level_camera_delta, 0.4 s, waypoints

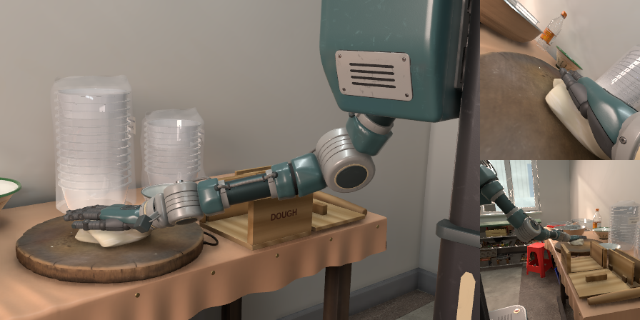R -278 443 1161, -43 88 20, -82 -47 33, 30, tips 56 104 75, 27 143 97, 4 154 102, -18 144 98, -40 123 85. Base. Camera 446, 0 21 98, 100 -2 0

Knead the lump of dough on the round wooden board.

R501491506498499494499t497500501i500499500m501499500r501501500l500499500 B500500500
